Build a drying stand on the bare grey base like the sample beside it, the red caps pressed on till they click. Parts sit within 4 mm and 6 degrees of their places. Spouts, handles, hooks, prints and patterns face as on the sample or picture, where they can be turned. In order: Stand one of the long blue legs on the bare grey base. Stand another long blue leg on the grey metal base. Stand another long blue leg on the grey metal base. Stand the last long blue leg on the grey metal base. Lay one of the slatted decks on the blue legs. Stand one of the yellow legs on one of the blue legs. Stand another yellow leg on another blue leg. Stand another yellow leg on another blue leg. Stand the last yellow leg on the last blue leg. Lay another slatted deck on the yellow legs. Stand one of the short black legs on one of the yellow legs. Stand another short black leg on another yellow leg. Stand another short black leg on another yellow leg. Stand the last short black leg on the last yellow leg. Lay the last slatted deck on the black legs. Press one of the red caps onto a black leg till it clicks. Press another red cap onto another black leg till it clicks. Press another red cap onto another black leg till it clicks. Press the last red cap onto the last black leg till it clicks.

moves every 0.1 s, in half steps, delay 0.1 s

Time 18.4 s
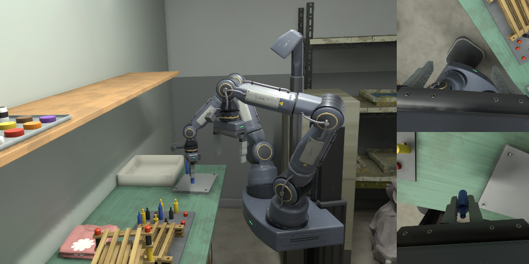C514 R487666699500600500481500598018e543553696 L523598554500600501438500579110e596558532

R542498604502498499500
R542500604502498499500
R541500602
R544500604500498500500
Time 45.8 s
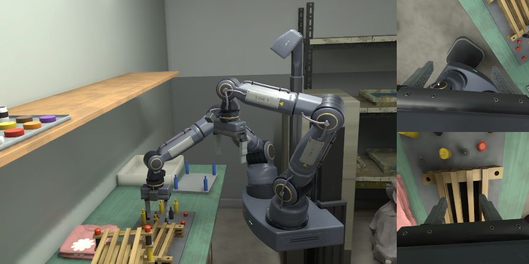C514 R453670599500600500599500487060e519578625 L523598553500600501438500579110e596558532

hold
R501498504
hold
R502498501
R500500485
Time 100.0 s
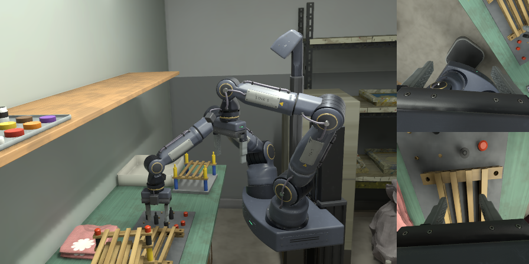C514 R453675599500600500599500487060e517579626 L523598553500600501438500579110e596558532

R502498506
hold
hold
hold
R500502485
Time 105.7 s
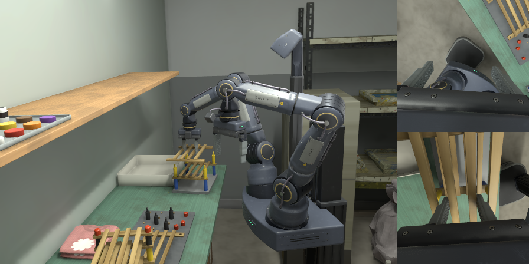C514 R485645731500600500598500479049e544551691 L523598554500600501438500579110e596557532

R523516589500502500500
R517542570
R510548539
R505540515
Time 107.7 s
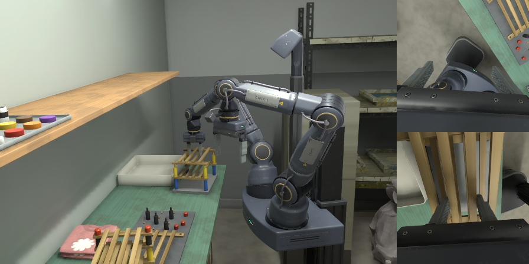C514 R489656749500600500597500478049e531557696 L523598554500600500438500579110e596557532

R502518499
R502520499
R502520499
R502512499
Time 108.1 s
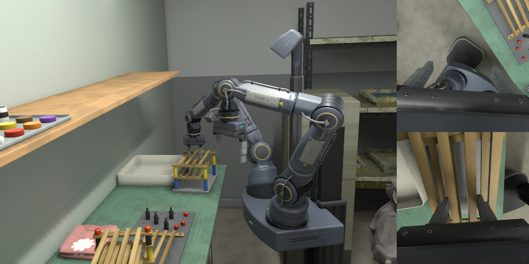C514 R489660749500600500597500478049e529559696 L523598554500600500438500579110e596557532

hold
R504500499500502500500
hold
hold
hold
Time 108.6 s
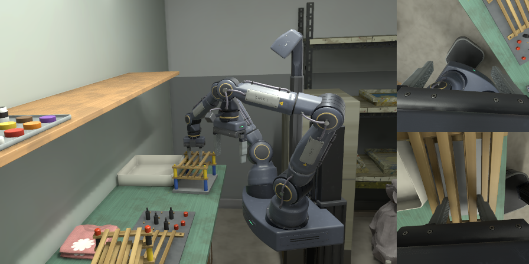C514 R489662749500600500597500477049e528559697 L523598554500600500438500579110e596557532

R502498499500500500500
hold
hold
hold
R502498499500500500511
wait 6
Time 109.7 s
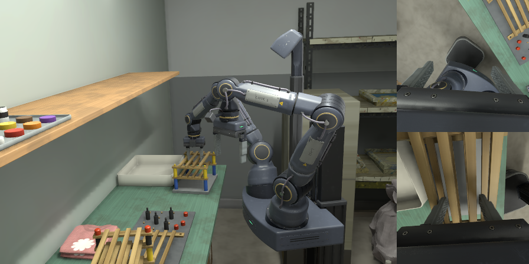C514 R489662748500600500597500477060e528559696 L523598554500600500438500579110e596557532

R502484501
R502464499
R498442486
R495434468
R488454439
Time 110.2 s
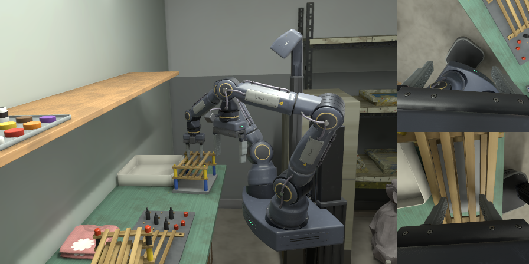C514 R489655748500600500597500477060e532557695 L523598554500600500438500579110e596557532

R480490412500500500473
R475514395
R473520391
R475522389
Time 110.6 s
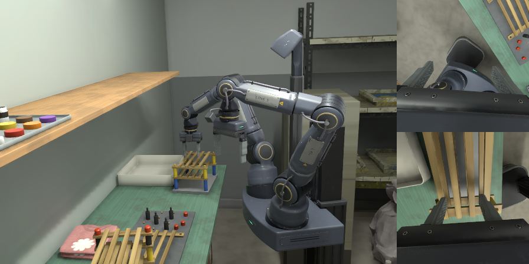C514 R485651731500600500597500477060e539553691 L523598554500600500438500579110e596557532

R475524389
R475524389
R474522393
R473524389
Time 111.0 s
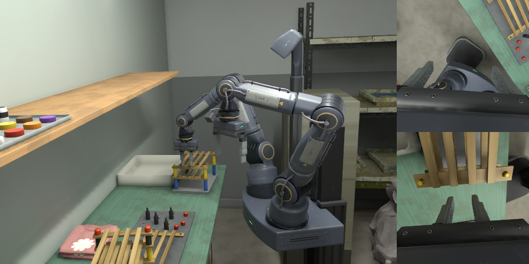C514 R479656708500600501597500477033e538552684 L523598554500600500438500579110e596557532

R473524391
R474522393
R475522390
R473522389
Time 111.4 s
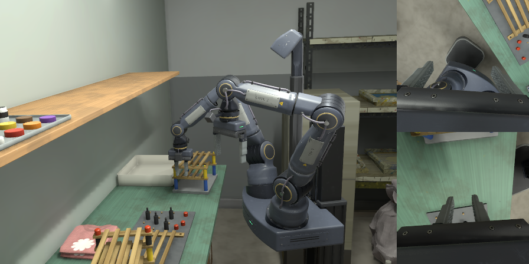C514 R473661685501600501597500477033e532553673 L523598553500600500438500579110e596557532

R474522393
R473524389
R473524391498502501500
R477532403
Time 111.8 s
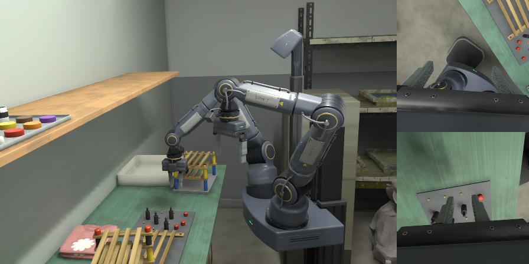C514 R467666662500600501597500477033e526557660 L523598553500600500438500579110e596557532

R480542414
R488546445
R494542475
R499524496
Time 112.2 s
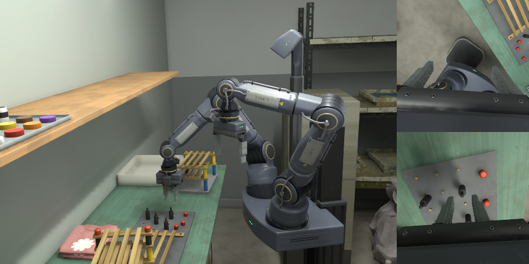C514 R463675644501600500597499476033e520563648 L523598553500600501438500579110e596557532

R501510502
hold
hold
hold
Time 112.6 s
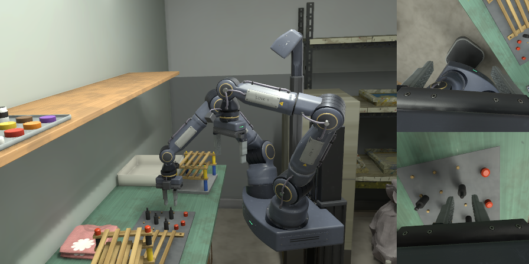C514 R463678644500600500597500476033e519565647 L523598553500600501438500579110e596557532

hold
hold
R501498504
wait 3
R501514502
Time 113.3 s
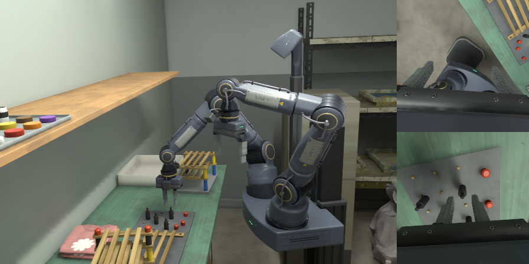C514 R462678644500600500597500476033e519565647 L523598553500600501438500579110e596557532

R501532502
R501548502
R502554501
R502548501
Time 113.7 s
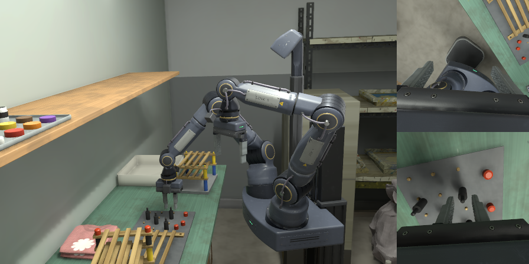C514 R462684644500600500597500476033e515568646 L523598553500600501438500579110e596557532

R502536501
R501518502
hold
hold
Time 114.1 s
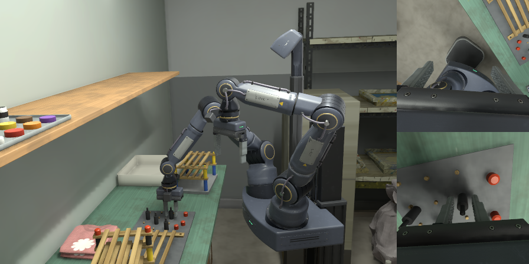C514 R462692644500600500597499476033e511572645 L523598553500600501438500579110e596557532

R502498501501500502467
hold
R502498501500500500500
hold
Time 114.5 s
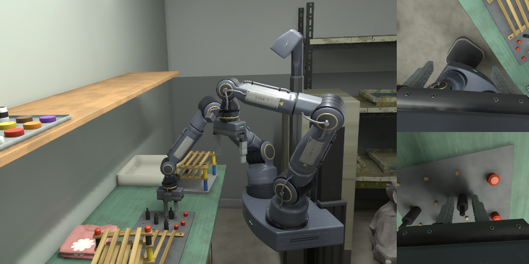C514 R462692644500600500597500476033e511572645 L523598553500600501438500579110e596557532

hold
R500500500
R500496500
R501478502
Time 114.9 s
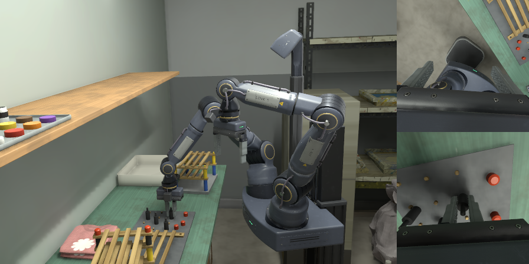C514 R462692644500600500597500476019e511572645 L523598553500600501438500579110e596557532

R502454501
R502424501
R504402505
R504392520
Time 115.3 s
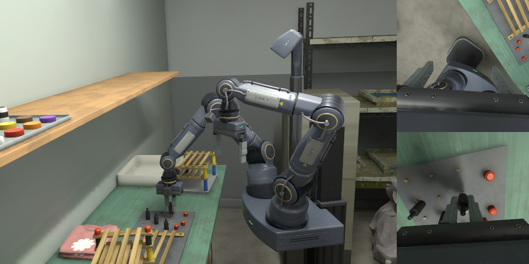C514 R462683644500600500597500476018e516567646 L523598553500600501438500579110e596557532

R506398542
R508422575500498500500
R512452601
R514470615500498500500
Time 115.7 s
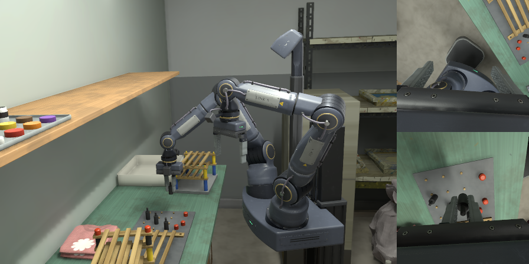C514 R463663652500600500597500477018e526558655 L523598553500600501438500579110e596557532

R514476617
R515480619502496499500
R513480619
R512480617
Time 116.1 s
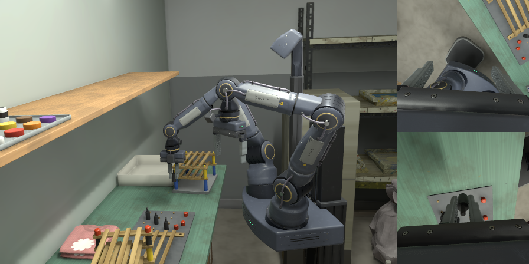C514 R466658676500600500598500479018e530554668 L523598553500600501438500579110e596557532

R514480615500498500500
R513480613500496500500
R514478617
R514478615500498500500
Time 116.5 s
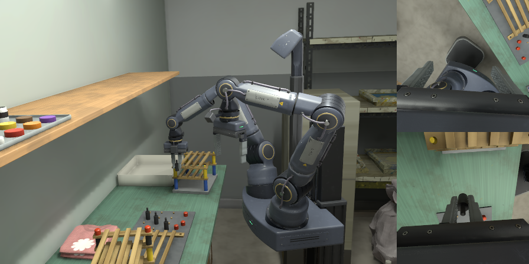C514 R468653701500600500598500481018e531554679 L523598553500600501438500579110e596557532

R514478617500498500500
R514478617502498499500
R514480615502498499500
R514480615500496500500
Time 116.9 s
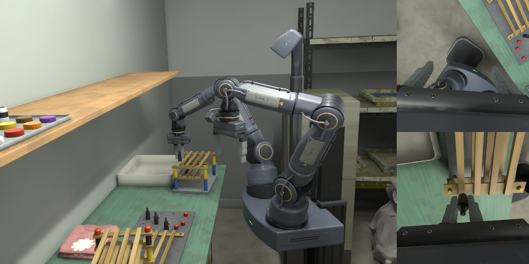C514 R471649725500600500598500482018e530556688 L523598554500600501438500579110e596557532

R514480615
R514478617
R514478617502498501500
R514478617502496501500
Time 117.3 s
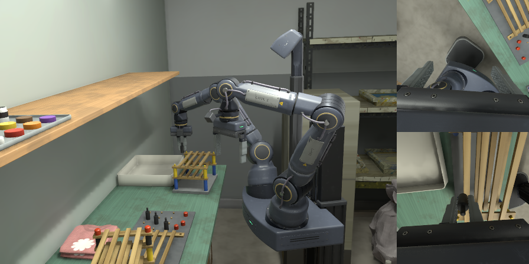C514 R473645749500600499599499484018e525561696 L523598554500600501438500579110e596557532

R514478615
R513484605500498500500
R511492593500498500500
R509510564
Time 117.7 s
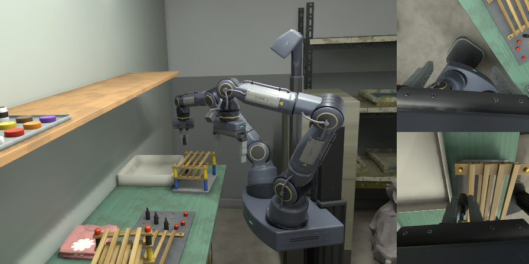C514 R475641773500600500599500486018e519571709 L523598554500600501438500579110e596557532

R507522531
R502516508
R502506499
hold
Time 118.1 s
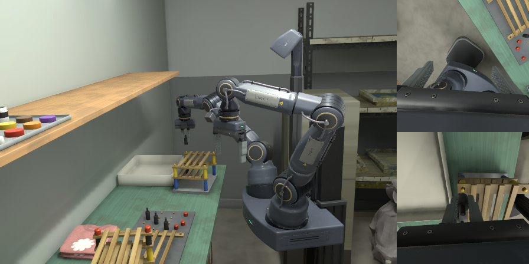C514 R476644782500600500599500487018e516578715 L523598554500600500438500579110e596557532

hold
hold
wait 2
R503496497
hold
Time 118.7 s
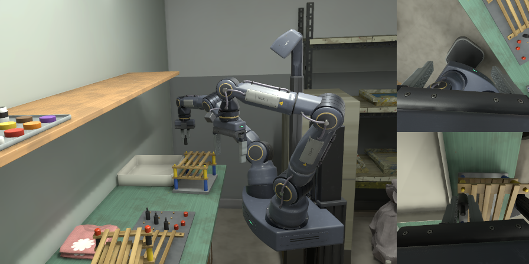C514 R476645782500600500599500487018e516577715 L523598554500600500438500579110e596557532

hold
hold
R501516498
R501534498
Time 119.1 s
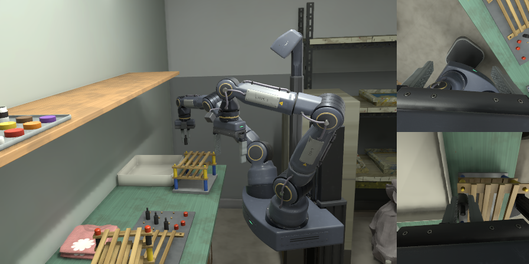C514 R476645782500600500599500487018e517577715 L523598554500600500438500579110e596557532

R502544499e487510498
R504540501e487510498
R504532499
R502522499
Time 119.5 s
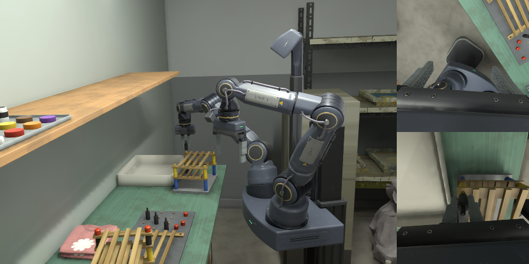C514 R476654782500600500599500487018e514579715 L523598554500600500438500579110e596557532

R501518498
R503522497
R503526497
R504528499
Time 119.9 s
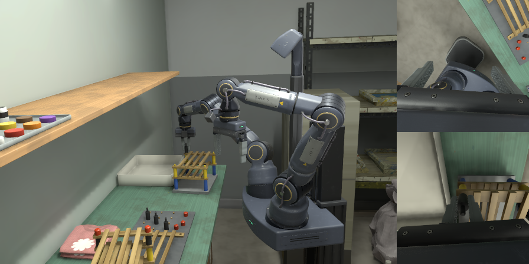C514 R476657782500600500599500487018e514580715 L523598554500600501438500579110e596557532

R504524499
hold
hold
R504526499
R504530499
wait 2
R504514499
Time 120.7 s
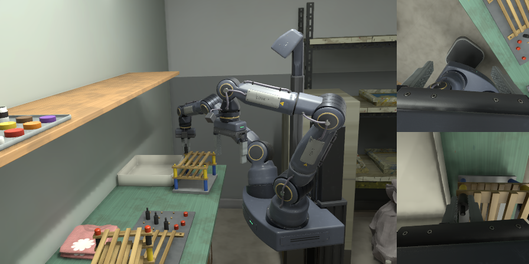C514 R476657782499600501599501487018e513580715 L523598553500600501438499579110e596557532

R504502499499500498515
R504500499
hold
hold
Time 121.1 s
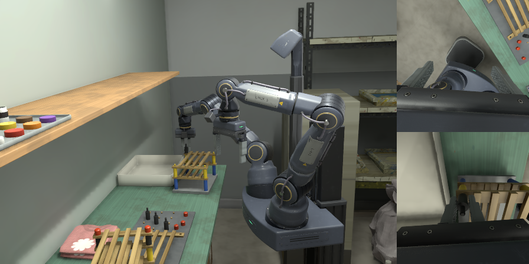C514 R476658782500600500599500487029e514580715 L523598554500600500438500579110e596557532

R501492498
R501476498
R501454498
R500430487
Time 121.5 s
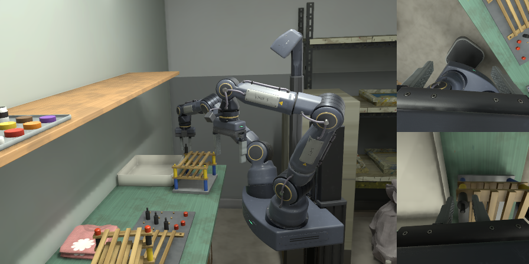C514 R476655781500600500599500487033e514579715 L523598554500600500438500579110e596557532

R496420472
R485444442
R476478415
R471506398
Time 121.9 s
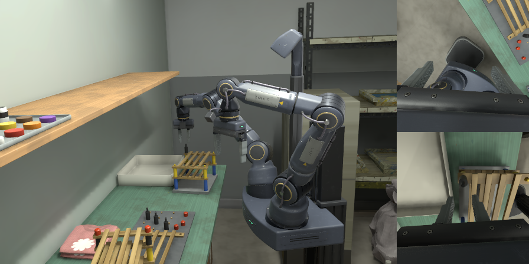C514 R474642773500600500599500487033e517573710 L523598554500600500438500579110e596557532

R471518392498498501500
R471526392
R472526394
R470528392
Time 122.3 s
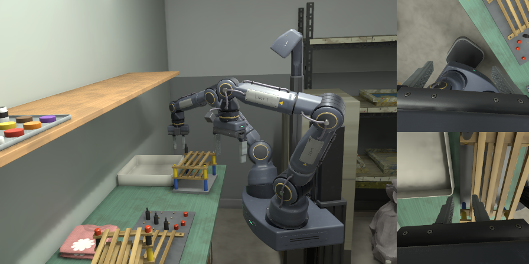C514 R468647751500600500599500488033e519565699 L523598554500600500438500579110e596557532

R469526390
R469526390500498500500e493492448
R471526392
R472526394
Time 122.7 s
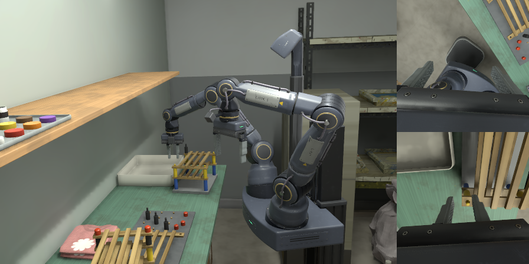C514 R461652729500600500599500488033e519562688 L523598554500600500438500579110e596557532

R470526394
R470526392
R469528390
R470526394500498500500
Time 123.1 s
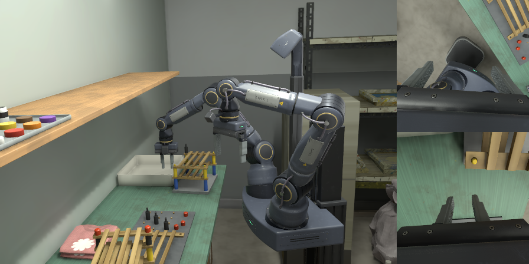C514 R454658706500600500599500489033e517562678 L523598554500600500438500579110e596557532

R470526394
R470526394
R470526394
R470526394
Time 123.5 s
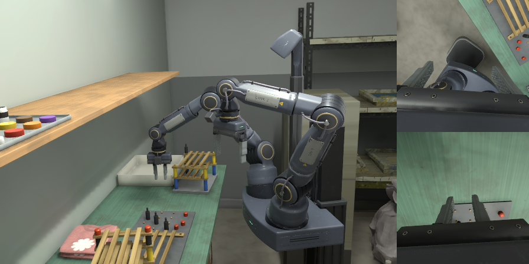C514 R448664684500600501599500489033e513565668 L523598553500600500438500579110e596557532

R470528392
R470526394498498501500
R470526394
R472526400
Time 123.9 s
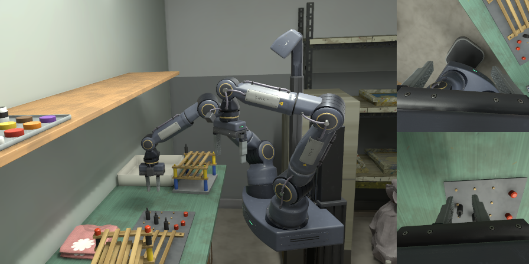C514 R441670661500600500600500490033e509570656 L523598553500600500438500579110e596557532

R475528411
R484530440
R494530473
R500520492
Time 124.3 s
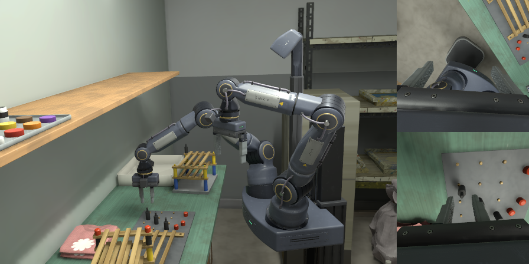C514 R436676645500600500600500490033e505578647 L523598553500600501438500579110e596557532

R500506500
hold
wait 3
R501500504
hold
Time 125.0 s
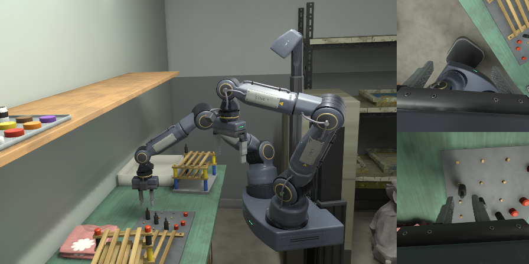C514 R436678645500600500600500490033e504579646 L523598553500600501438500579110e596557532

hold
R502498501
hold
R502500501
R501514502
R501530502
R501546502
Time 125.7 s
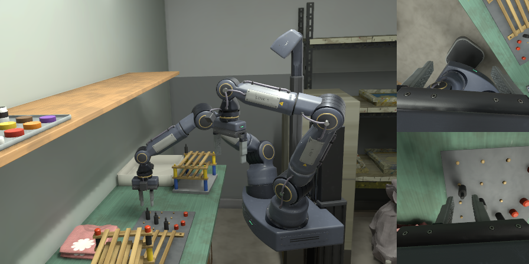C514 R436679645500600500600500490033e503580646 L523598553500600501438500579110e596557532

R501554502
R502548501
R502534501
R502518501
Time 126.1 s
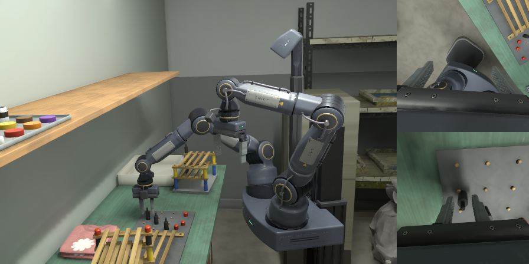C514 R436689645500600500600500490033e500585645 L523598553500600501438500579110e596557532

hold
hold
R501498502500500500467
hold
hold
